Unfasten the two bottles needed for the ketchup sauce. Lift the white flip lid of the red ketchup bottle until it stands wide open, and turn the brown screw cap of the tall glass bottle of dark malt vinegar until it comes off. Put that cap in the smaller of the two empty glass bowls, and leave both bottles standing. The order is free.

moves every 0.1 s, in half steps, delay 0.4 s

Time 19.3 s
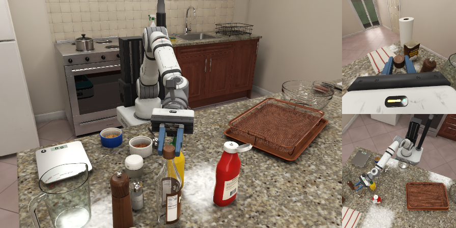C525 R502590384491534406400500510031e488549527

R506546493509468500500
R506544493506464499500
R506546493506464499500
R506546495506464499500
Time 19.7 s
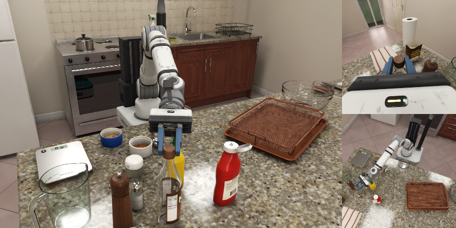C525 R502590384499534406400500501031e486548528

R506544493509462500500
R507544492509462500500
R507544492507462501500
R508544494507462501500
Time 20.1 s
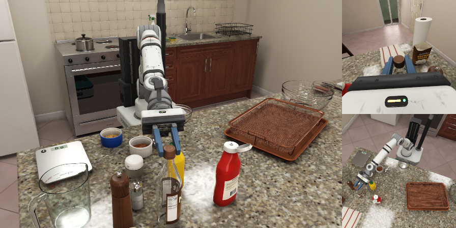C525 R503590385522534408403500477031e481547528

R509544491507462501500
R509542491507464501500
R509542491507464501500
R509542491507462501500
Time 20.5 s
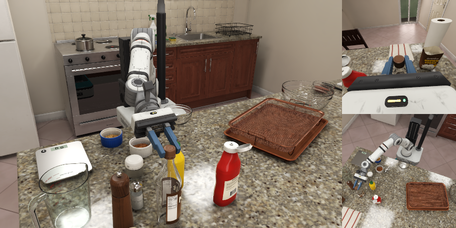C525 R503590385545534417412500452031e475549525

R509542491507462501500
R510540493505462502500
R510540493505464502500
R507534492504470500500
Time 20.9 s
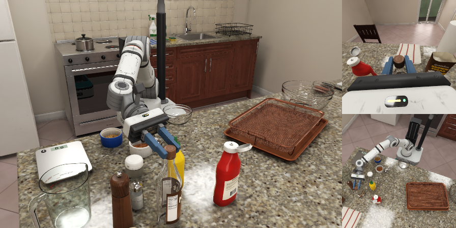C525 R504590385565534432428500431031e470556518

R506526493503478501500
R505510496501488502500
R503498496500494500500
R502494499499498498500
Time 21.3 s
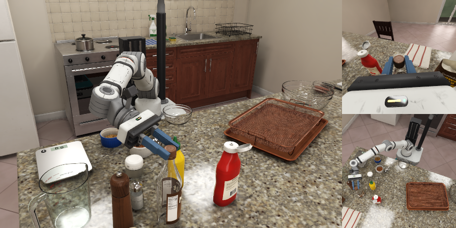C525 R504590386580534451447500415031e466569508

hold
R501494502
hold
hold
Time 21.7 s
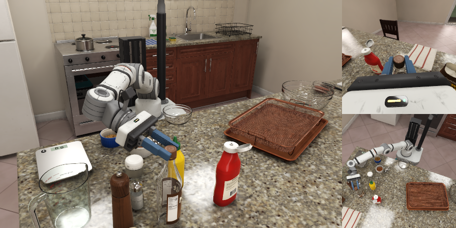C525 R504590385584535457454501411031e464579503

hold
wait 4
R501498502500500500514
hold
hold
